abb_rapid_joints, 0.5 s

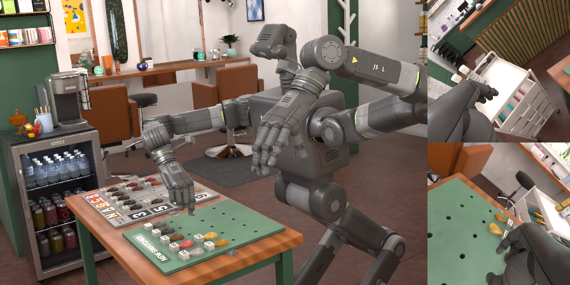R joints 89 30 -80 99 101 -62 -25, 449 11 914, -1 3 -100, 0 100 3, 20, tips 15 22 124, 15 71 125, 6 44 74, -10 40 66, -21 39 60. L joints 3 111 30 98 105 -76 19, 440 434 1149, 0 0 -100, -100 0 0, 96, tips 15 12 123, 21 -106 124, 4 -106 125, -13 -107 122, -28 -104 102. Torso joints 226. Base. Camera 1007 1127 1430, -50 -83 -26, -84 53 -8
T_ROB_R: MoveAbsJ [89.0,30.2,-79.8,98.7,101.0,-61.7,-25.2], vmax, fine, tool0;
T_ROB_R: g_MoveTo 20.4;
T_ROB_R: Set_thumb [14.7,22.1,124.4];
T_ROB_R: Set_index [15.0,71.4,125.4];
T_ROB_R: Set_middle [6.4,43.6,73.8];
T_ROB_R: Set_ring [-9.9,40.1,65.9];
T_ROB_R: Set_little [-21.1,39.0,59.8];
T_ROB_L: MoveAbsJ [2.6,111.5,30.0,98.2,104.7,-75.8,19.0], vmax, fine, tool0;
T_ROB_L: g_MoveTo 96.0;
T_ROB_L: Set_thumb [15.0,12.0,123.1];
T_ROB_L: Set_index [21.1,-105.6,124.2];
T_ROB_L: Set_middle [4.0,-106.2,125.3];
T_ROB_L: Set_ring [-12.6,-106.9,121.5];
T_ROB_L: Set_little [-28.2,-104.4,102.2];
Set_torso [225.5];
Set_base [0.0,0.0,0.0];

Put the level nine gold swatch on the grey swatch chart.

T_ROB_R: MoveAbsJ [91.0,11.7,-82.6,82.3,97.9,-60.7,-22.7], vmax, fine, tool0;
T_ROB_R: g_MoveTo 20.2;
T_ROB_R: Set_thumb [14.5,21.5,124.4];
T_ROB_R: Set_index [14.9,70.8,125.4];
T_ROB_R: Set_middle [6.4,43.8,73.6];
T_ROB_R: Set_ring [-10.0,40.4,65.4];
T_ROB_R: Set_little [-20.7,39.4,59.4];
T_ROB_L: MoveAbsJ [2.6,111.6,30.0,98.4,104.7,-75.7,19.2], vmax, fine, tool0;
